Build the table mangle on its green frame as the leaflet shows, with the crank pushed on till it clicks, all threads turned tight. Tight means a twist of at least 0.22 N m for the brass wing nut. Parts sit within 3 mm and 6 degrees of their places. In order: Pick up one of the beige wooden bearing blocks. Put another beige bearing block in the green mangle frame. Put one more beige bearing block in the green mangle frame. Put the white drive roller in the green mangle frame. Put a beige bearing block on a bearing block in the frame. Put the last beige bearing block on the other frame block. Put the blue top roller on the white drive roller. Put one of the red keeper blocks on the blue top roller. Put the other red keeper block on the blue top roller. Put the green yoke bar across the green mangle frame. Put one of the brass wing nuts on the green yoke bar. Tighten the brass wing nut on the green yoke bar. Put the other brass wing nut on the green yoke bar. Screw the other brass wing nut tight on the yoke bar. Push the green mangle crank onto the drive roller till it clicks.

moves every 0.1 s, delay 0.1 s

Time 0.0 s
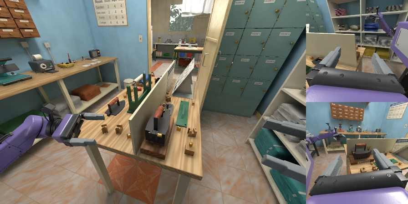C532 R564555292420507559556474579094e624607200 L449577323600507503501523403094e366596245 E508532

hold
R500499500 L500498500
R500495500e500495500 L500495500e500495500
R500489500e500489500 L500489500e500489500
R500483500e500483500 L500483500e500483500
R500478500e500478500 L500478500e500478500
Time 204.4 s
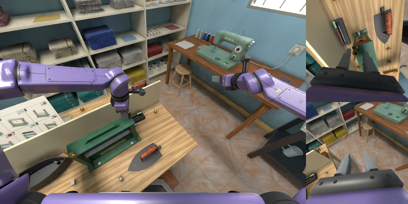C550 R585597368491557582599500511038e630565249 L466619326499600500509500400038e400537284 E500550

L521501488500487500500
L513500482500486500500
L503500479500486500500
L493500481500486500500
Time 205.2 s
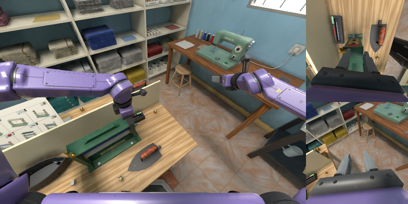C550 R585597368491557582599500511038e629565249 L468620317500600501540501408038e396536280 E500550

L480500506499486500500
L486500516500486500500
L494500523500486500500
L504501524500485501500
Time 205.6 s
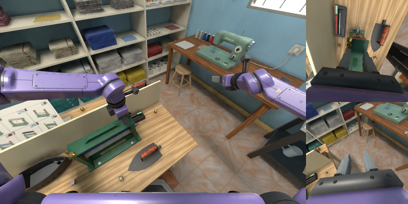C550 R585597369491557582599500511038e629565250 L462620320501600500556499417037e394537280 E500550

L512501522500486501500
L517501520500486500500
L520500518501486500500
L523500512501486500500
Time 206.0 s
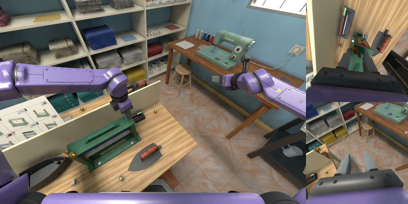C550 R585597368491557582599500511038e630565250 L466620327500600499568500427038e401537285 E500550

L524500503501486500500
L521500493500487500500
L516500485500487500500
L507500481500487500500
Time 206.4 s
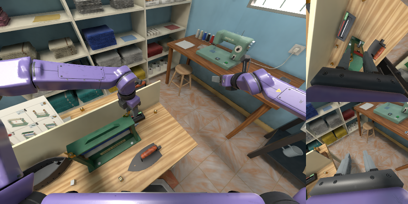C550 R585597368491557582599500511038e630565249 L474620327500600500581500441038e406536287 E500550

L499500480500486499500
L493499479500486499500
L489499481500486499500
L484500486500486500500
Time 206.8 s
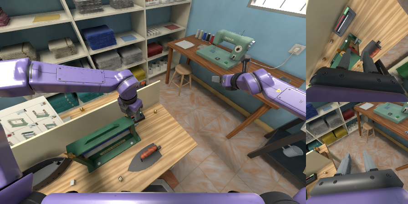C550 R585597368491557582599500511038e629565249 L473620321500600501588500453038e402535285 E500550

L480500494499486500500
L479501505499486501500
L482500514499486501500e494499495
L487501520500485501500
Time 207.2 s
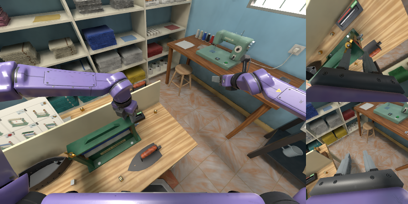C550 R585597368491557582599500511038e628565249 L467620320500600500595500470037e397536282 E500550

L493500524500485500500
L498501526500486500500
L500502530501486501500
L504504531502486501500
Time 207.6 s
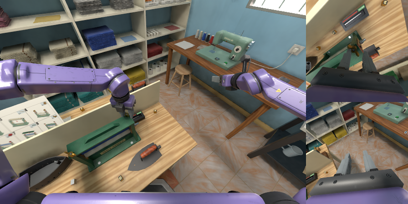C550 R585597369491557582599500511038e628565251 L467619327501600498599499485035e400536286 E500550

L511506528501486501500
L520503512500486500500
L523499497501486500500
L519497486501487500500
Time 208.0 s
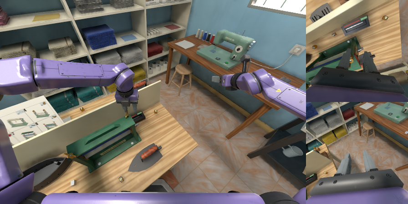C550 R585597368491557581599500511038e630564248 L472621332500600499600500504038e407536287 E500550

L511498482501487500500
R500500499 L506499481500486500500
L503500481500486500500
R499500500 L496500480499486500500
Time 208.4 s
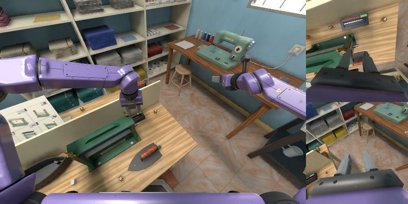C550 R585597368491557582599500511038e630565249 L475620327500600500598500520038e408535287 E500550

L489500482500486500500
L481500490500486500500
L477500499500486500500
L477501508499486500500
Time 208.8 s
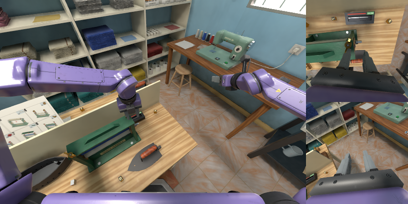C550 R585597368491557582599500511038e629565249 L470620323500600501593500536037e402534284 E500550

L481501515499487500500
L488503515500491500500
R500500501 L494505511500495501496
L498506504
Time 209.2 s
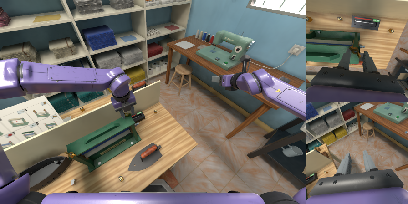C550 R585597369491557582599500511038e629565250 L466621327501600500589500547037e401536284 E500550

L499506500500500500493
L497505498
L497504498
L497502498
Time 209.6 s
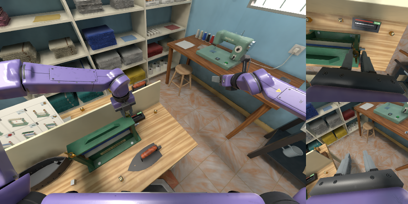C550 R585597369491557582599500511038e629565250 L465623327500600500588500547026e400536284 E500550

hold
hold
L499500500500500500474
hold
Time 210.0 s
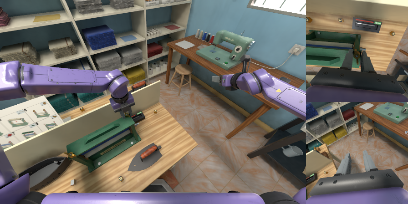C550 R585597368491557582599500511038e629565249 L464623327500600500588500547022e400536284 E500550

L500500500
hold
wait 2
L500500500500518500500
L500500500500537500500
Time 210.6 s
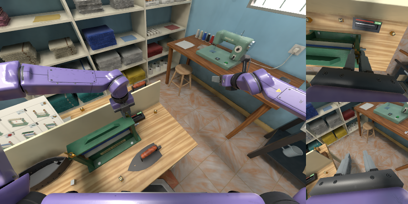C550 R585597368491557582599500511038e629565249 L464623327500600500589500546017e400536284 E500550

L500500500500551500500
L500500500500555500500
L499500500500556500500
L499500500500554500500
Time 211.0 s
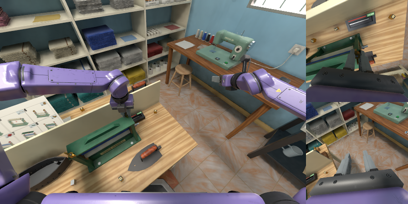C550 R585597368491557582599500511038e629565249 L464623327500600500600500491017e399537284 E500550

L499500500500546500500
L499500500500537500500e502498500
L499500500500527500500
L498500500500521500500
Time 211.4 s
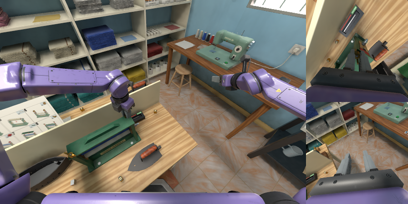C550 R585597368491557582599500511038e629565249 L465623327500600500581500441017e399537284 E500550

L498500500500517500500
L498500500500515500500
L498500500500513500500
L498500501500513500500
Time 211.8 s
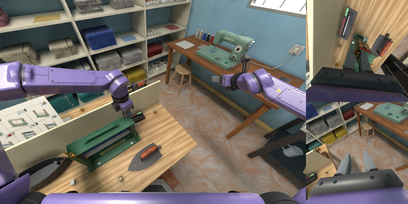C550 R585597368491557582599500511038e629565249 L464623327500600500567500426017e399537284 E500550

L498500501500513500500
L498500501500513500500
L498500501500513500500
L498500501500513500500
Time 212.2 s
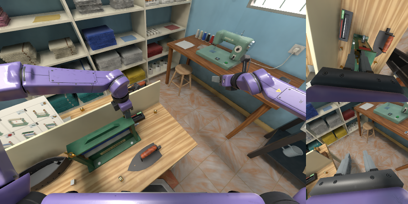C550 R585597369491557582599500511038e629565250 L464623327500600499553500415017e399538285 E500550

L498500501500513500500
L498500501500513500500
L498500501500514501500
L498500501500514501500
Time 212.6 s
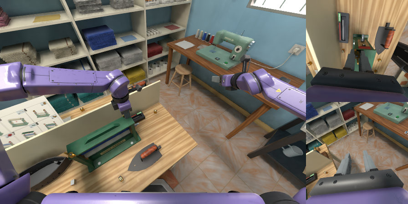C550 R585597369491557582599500511038e629565250 L465623327500600499539499408017e399538285 E500550

L498500501501514500500
L498500501501513500500
L498500501501511500500
L498500501500509500500
